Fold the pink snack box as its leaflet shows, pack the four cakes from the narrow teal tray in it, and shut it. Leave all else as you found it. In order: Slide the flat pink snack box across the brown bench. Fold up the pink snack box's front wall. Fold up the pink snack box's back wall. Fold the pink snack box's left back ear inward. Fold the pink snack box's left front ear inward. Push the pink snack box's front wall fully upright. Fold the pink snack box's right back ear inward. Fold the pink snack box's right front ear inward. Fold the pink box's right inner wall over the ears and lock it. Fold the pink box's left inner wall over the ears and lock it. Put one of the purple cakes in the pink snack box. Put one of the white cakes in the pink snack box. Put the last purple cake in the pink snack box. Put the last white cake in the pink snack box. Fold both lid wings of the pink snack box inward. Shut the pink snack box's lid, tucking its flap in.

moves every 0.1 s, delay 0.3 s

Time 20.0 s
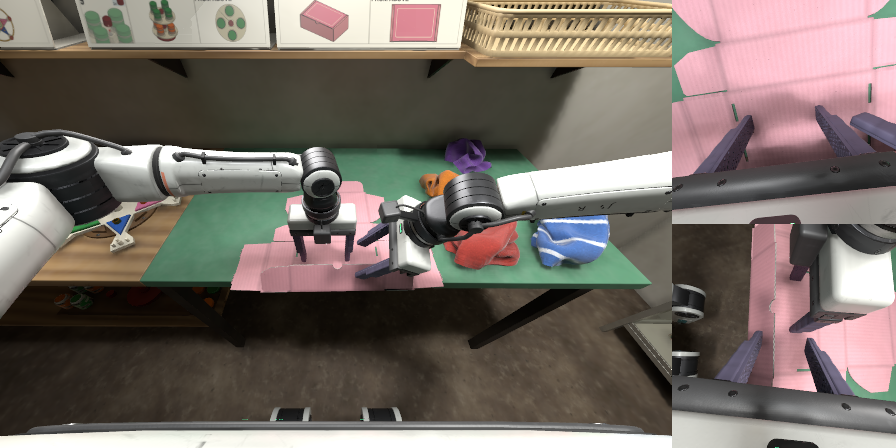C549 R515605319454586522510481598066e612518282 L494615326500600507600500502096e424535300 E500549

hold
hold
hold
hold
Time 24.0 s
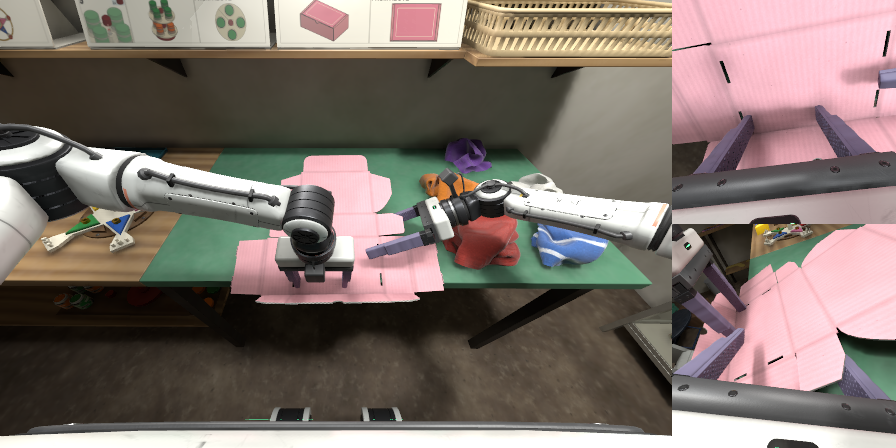C549 R522606333413550500521536591120e618542276 L492615309500599514600500500096e419532299 E500549

L500503530510500500500
L500514519507500500500
L499520509
L499518505
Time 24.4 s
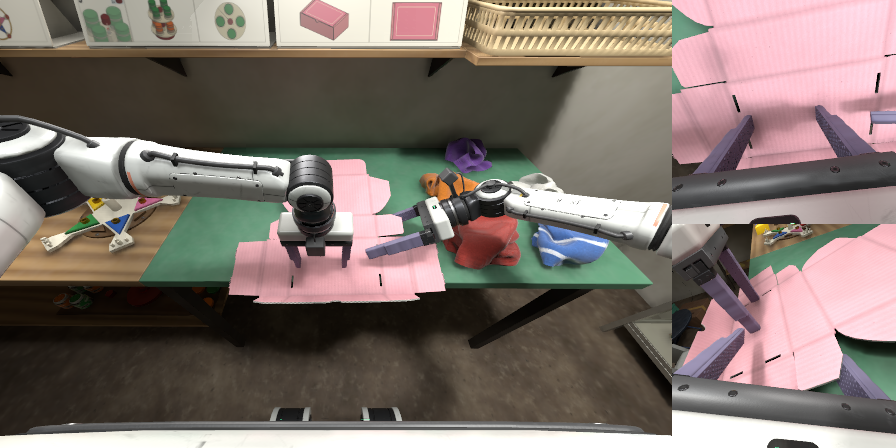C549 R522606333413550499521537591120e618542276 L492611321500599516600500500096e419531299 E500549

L499516505
hold
hold
L500512502
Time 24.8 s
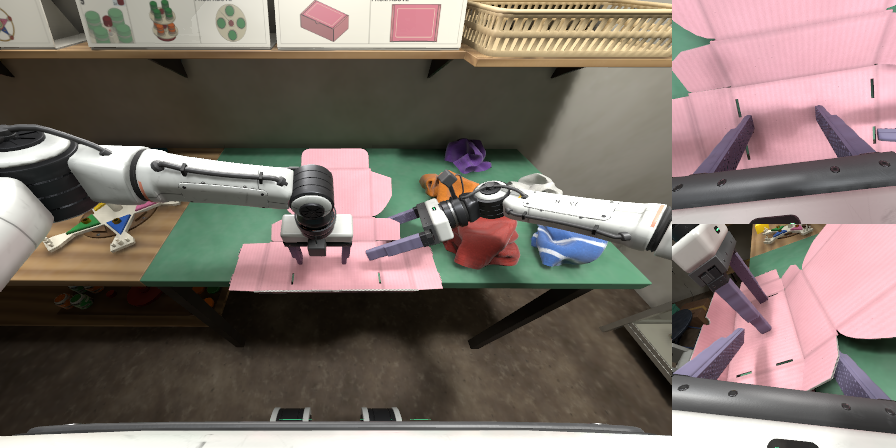C549 R522607333414550499521538590120e618543277 L492615324500598520600500501096e420533299 E500549

hold
R499499501501500501460
R500500505505497499460
R500503510510493496460
R499503512513491494500
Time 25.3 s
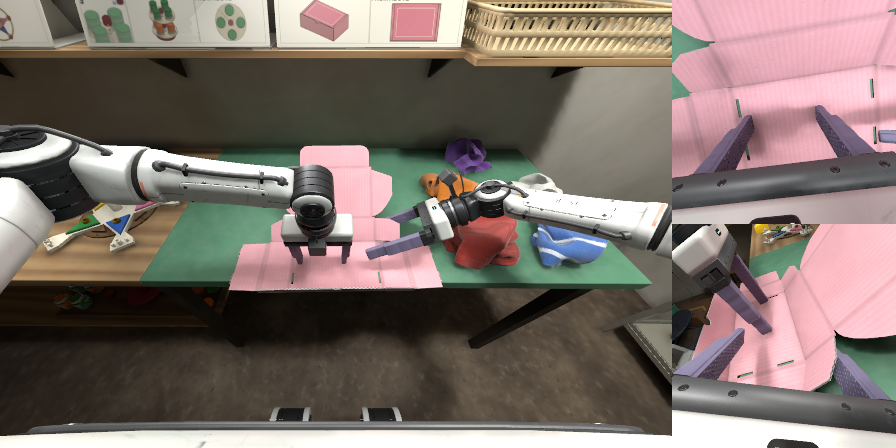C549 R522607333414550499521537590120e618542277 L492615324500598520600500501096e420533299 E500549

R498502510514490495500
R493502505514489495460
R488504501513488494460
R488504500510489494460
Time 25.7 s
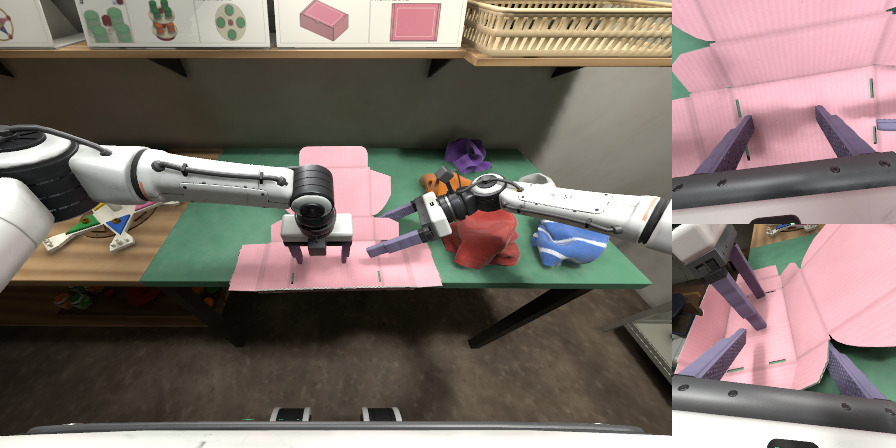C549 R523608337417555499516526595103e616542279 L492615325499598520600500502096e420533299 E500549

R493503500507491495460
R493503497504493497460
R494503497501496498460
R495503497500498499500
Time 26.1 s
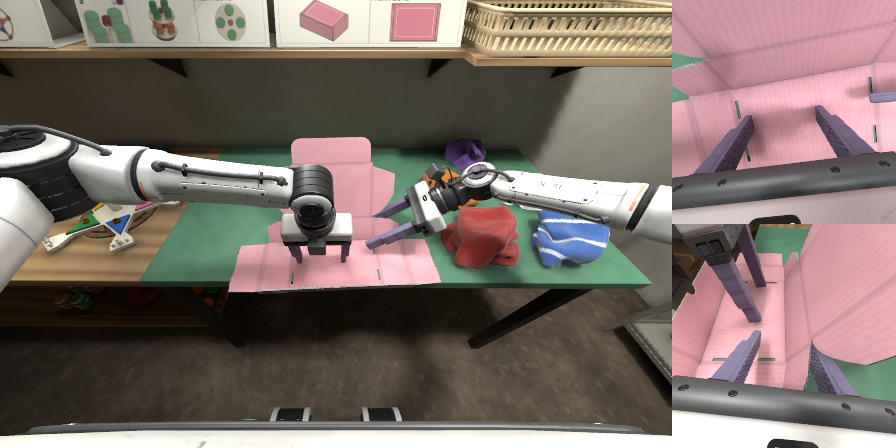C549 R521608340422562499504507600060e613540282 L491615325499598521600500502095e420533299 E500549

hold
hold
hold
L490493500500500499460
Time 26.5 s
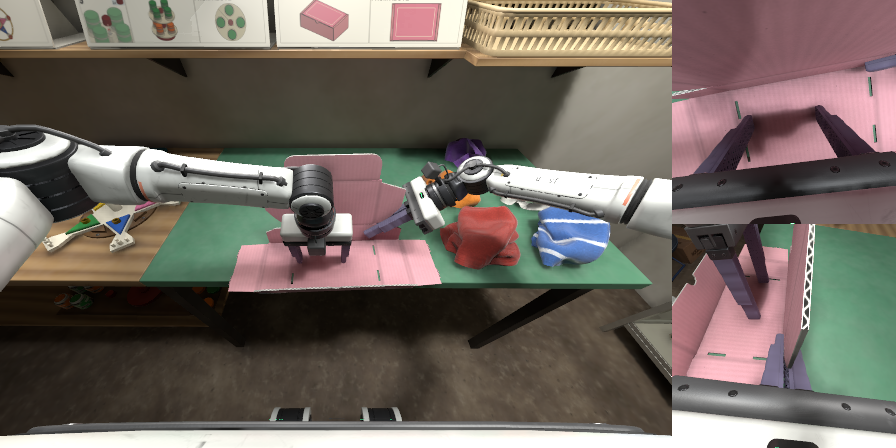C549 R520608340424564498499502600003e611539283 L492615325500598521600500501096e420533299 E500549

L478476499500500498460
L470472500501500493460e455486482
L468482499500500487500e443494472
L467491499500499484460
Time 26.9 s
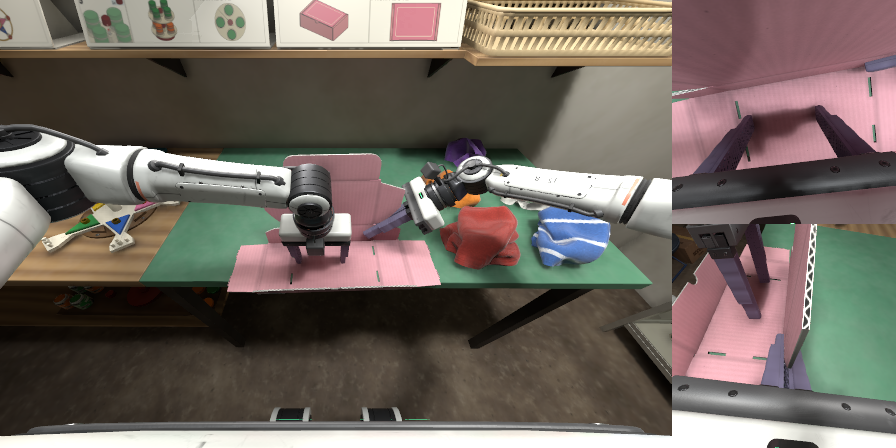C549 R519608339423564496498503600002e611539283 L490613324500598520600500501096e417532298 E500549

L466495499500498483460
L467496499500498482460
L468497501500499482460
L467501507500499483460
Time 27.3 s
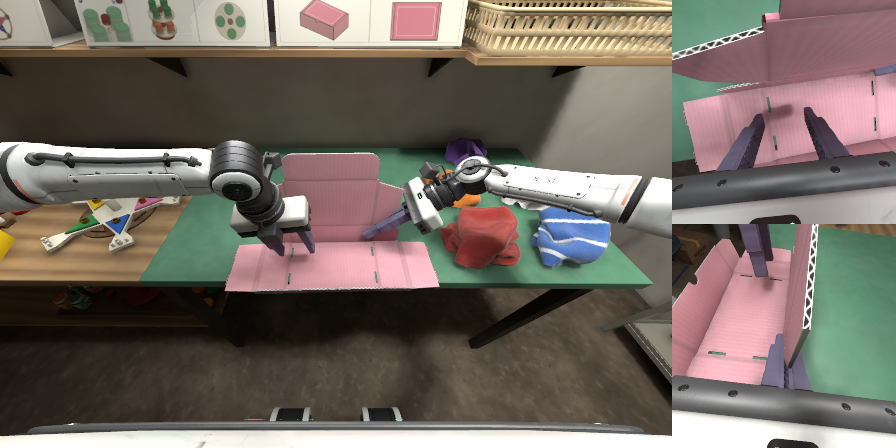C549 R519608339423564496498503600002e611539283 L476604324517596522598482502056e394530286 E500549

L468505516500499483476
L473510527500500486500
L482512535501500490500
L503514532e512506520
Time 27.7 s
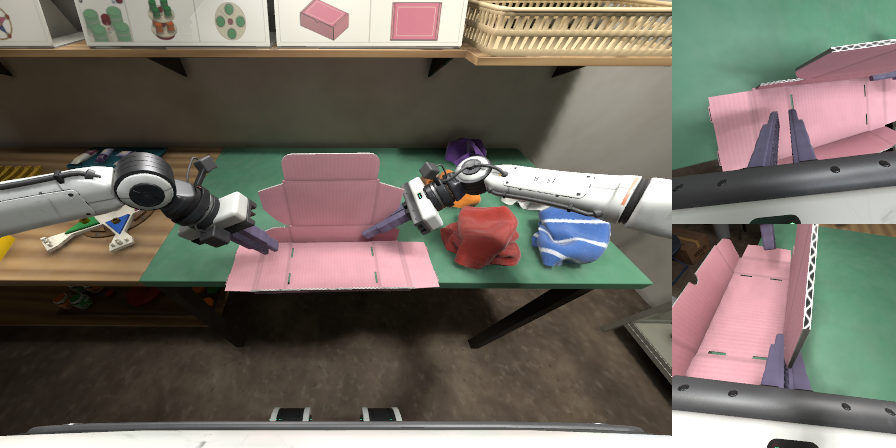C549 R519608339423564496498503600002e611539283 L461603325542588523590456504016e374535264 E500549

L520513522500500499500
L524509494
L524510467
L532511458
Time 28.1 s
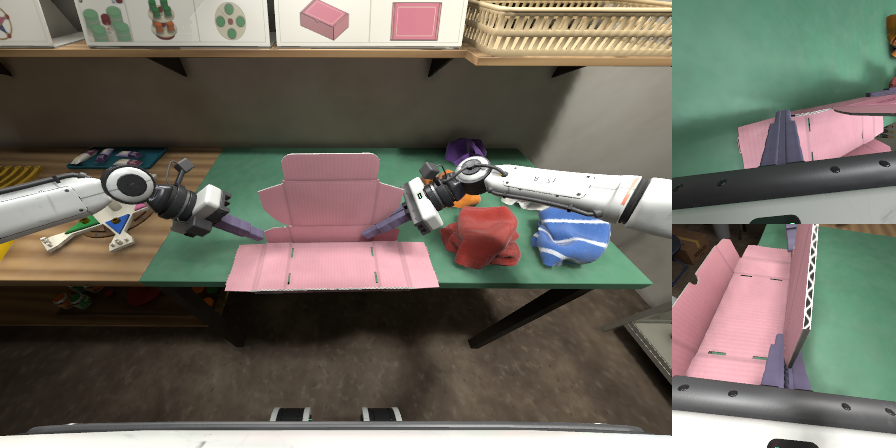C549 R519608339424564496498503600002e611539283 L454608339555580524582442504000e374539263 E500549

L545512464
L554513480
L548509499
L541503509e526503533
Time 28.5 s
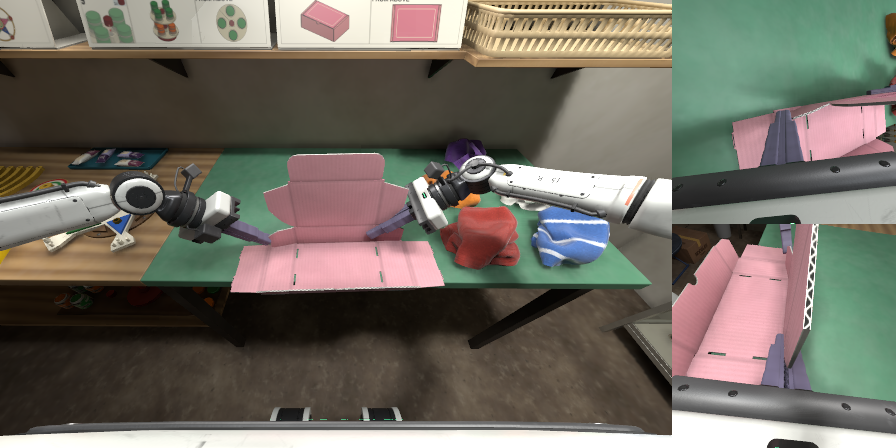C548 R522608340424565497498503600002e612539283 L460609332554580526582443505000e373539262 E500549

L534502518
L519501514
L506500505
L500500501
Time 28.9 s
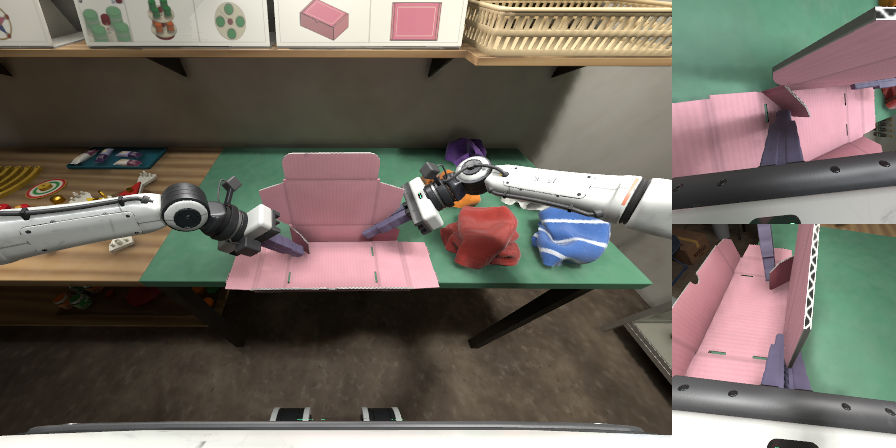C549 R519608339423564496498503600002e611539283 L479612328555580523582443504000e382541274 E500549

hold
hold
hold
L499501500
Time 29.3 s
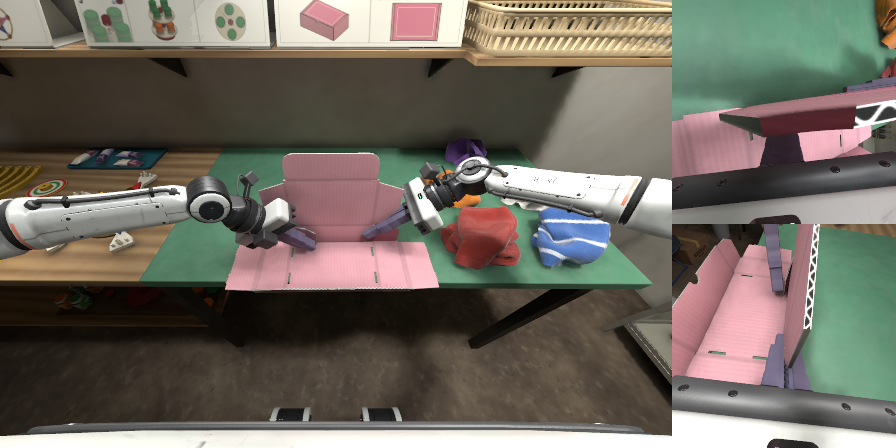C549 R519608339423564496498503600002e611539283 L486612333555580523582442504000e386542279 E500549

hold
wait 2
L499482488
L497463476
L491457473
